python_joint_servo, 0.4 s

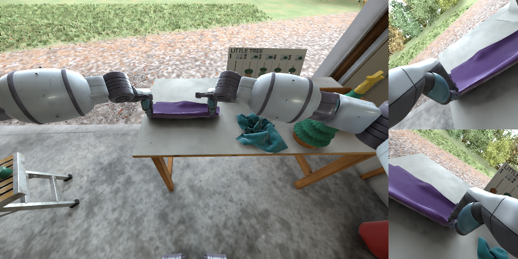R joints 100 43 -83 114 39 -77 74, 736 -89 72, 1 2 -100, 100 -1 1, 0, tips 18 46 153, 30 61 154, 4 58 153. L joints 113 59 -99 115 46 -61 69, 732 235 70, 1 1 -100, -100 2 -1, 0, tips 23 -44 154, 30 -62 155, 8 -59 154. Torso joints 418. Base. Head 0 52. Camera 218 0 564, 62 0 -78, 0 -100 0
right.servo_j([1.740, 0.757, -1.443, 1.982, 0.687, -1.347, 1.295])
right.gripper.move(0.000)
right.move_thumb(0.018, 0.046, 0.153)
right.move_index(0.030, 0.061, 0.154)
right.move_middle(0.004, 0.058, 0.153)
left.servo_j([1.972, 1.024, -1.732, 2.007, 0.794, -1.064, 1.206])
left.gripper.move(0.000)
left.move_thumb(0.023, -0.044, 0.154)
left.move_index(0.030, -0.062, 0.155)
left.move_middle(0.008, -0.059, 0.154)
torso.move(0.418)
base.move(0.000, 0.000, 0.000)
head.move(-0.001, 0.901)

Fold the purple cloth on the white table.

right.servo_j([1.688, 0.781, -1.466, 2.056, 0.622, -1.361, 1.352])
right.move_thumb(0.025, 0.081, 0.138)
right.move_index(0.028, 0.038, 0.143)
right.move_middle(0.007, 0.050, 0.148)
left.servo_j([1.915, 1.063, -1.749, 2.082, 0.704, -1.067, 1.272])
left.move_thumb(0.026, -0.084, 0.137)
left.move_index(0.028, -0.037, 0.143)
left.move_middle(0.007, -0.049, 0.148)
